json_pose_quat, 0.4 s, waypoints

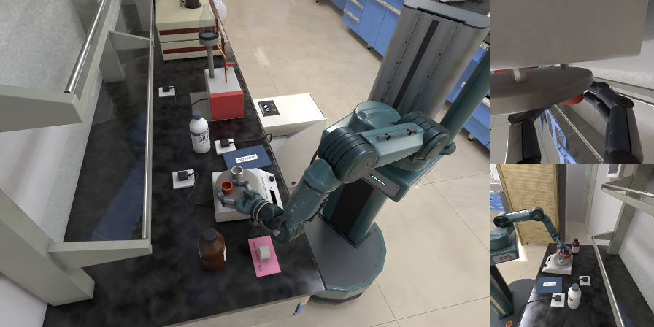R 472 -166 104, 9 -97 -22, 100 9 0, 34, tips 0 -27 123, 10 21 123, -10 22 124. Camera 760 265 765, -43 -52 -73, -77 63 1
{"arm": {"position": [0.472, -0.166, 0.104], "rotation": [0.462, 0.526, 0.576, -0.422], "gripper": 0.034, "thumb": [0.000, -0.027, 0.123], "index": [0.010, 0.021, 0.123], "middle": [-0.010, 0.022, 0.124]}}

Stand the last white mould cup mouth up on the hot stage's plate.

{"arm": {"position": [0.471, -0.166, 0.105], "rotation": [0.461, 0.527, 0.576, -0.423], "gripper": 0.047, "thumb": [0.000, -0.032, 0.122], "index": [0.010, 0.030, 0.123], "middle": [-0.010, 0.031, 0.124]}}
